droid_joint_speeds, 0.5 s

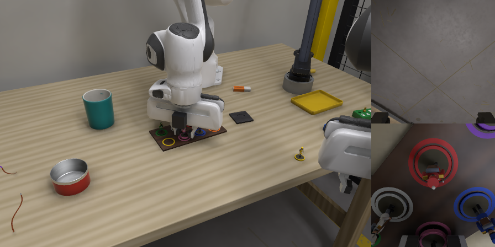R joints -18 21 20 153 -49 10 47, 430 -275 23, 0 0 -100, -3 100 0, 24. L joints 21 27 0 109 0 43 21, 648 134 148, 0 0 -100, 0 100 0, 80. Camera 1080 -36 508, -79 -28 -55, -34 94 0

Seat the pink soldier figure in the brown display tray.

[0.04, 0.03, -0.05, -0.02, -0.05, -0.02, 0.04, 0.72, 0.00, 0.00, 0.00, 0.00, 0.00, 0.00, 0.00, 0.00]
